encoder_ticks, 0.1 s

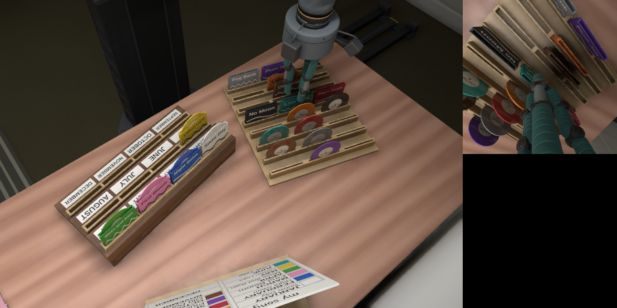R joints -34 36 51 114 -4 19 101, 528 79 79, -1 0 -100, -95 30 1, 26. Torso joints 858. Base. Camera 922 -416 764, -43 33 -84, 61 79 0
1658,2457,2625,3341,2002,2261,3192,26,858,0,0,2048

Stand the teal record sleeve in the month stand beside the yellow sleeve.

1656,2460,2657,3331,2009,2235,3201,26,858,0,0,2048
